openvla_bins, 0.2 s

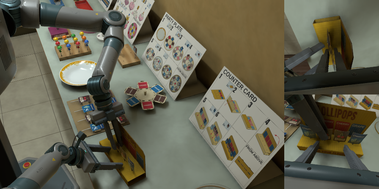R -115 252 1310, 68 17 71, 54 54 -64, 86. L -102 205 1329, 25 92 29, 84 -36 40, 18. Base. Camera 1091, -1 -76 -65

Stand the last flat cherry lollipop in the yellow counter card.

128 128 128 128 128 128 171 128 128 128 128 128 128 35 128 128 128
